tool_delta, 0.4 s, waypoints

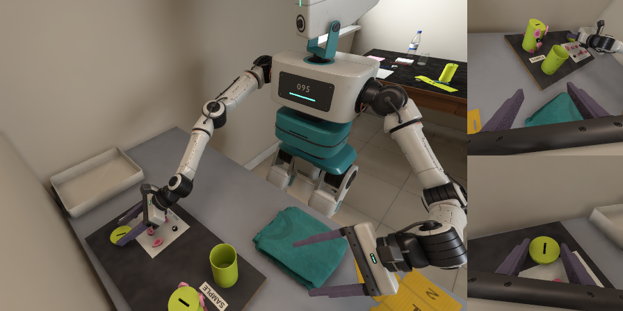R -402 672 458, -81 53 -27, -31 0 95, 66. L 145 561 273, -77 62 17, -22 -51 83, 95. Base. Camera 715, -3 62 78, 100 5 0

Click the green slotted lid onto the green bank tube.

R537483458512500492495 B500500500
